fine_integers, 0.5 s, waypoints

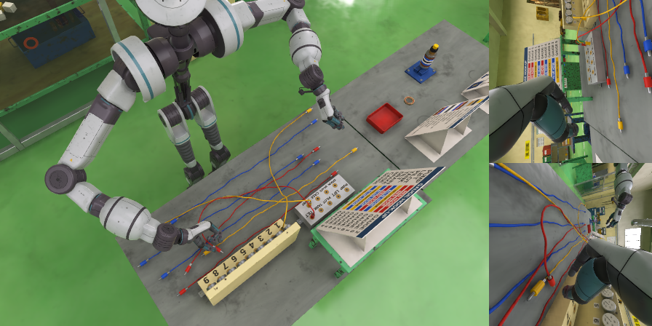R 601 -297 67, 66 23 -71, -32 95 2, 12, tips 22 35 154, 23 81 155, 9 54 93. L 541 471 224, 59 53 -60, -70 71 -7, 14, tips 21 -34 153, 23 -82 154, 9 -54 93. Base. Camera 1021 -468 1580, -38 30 -88, 62 78 0
60083,-29716,6745,-3688,23392,1777,1232,2160,3509,15359,2314,8124,15476,870,5437,9299,54060,47060,22423,-8898,20574,3565,1373,2127,-3393,15295,2318,-8181,15440,889,-5431,9285,0,0,0

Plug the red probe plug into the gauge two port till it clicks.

60251,-29976,3010,-3913,23562,1847,1010,2161,3635,15358,2319,7919,15463,871,5442,9368,54081,47049,22406,-8898,20575,3567,1402,2178,-3334,15299,2276,-8234,15452,888,-5433,9236,7,5,0
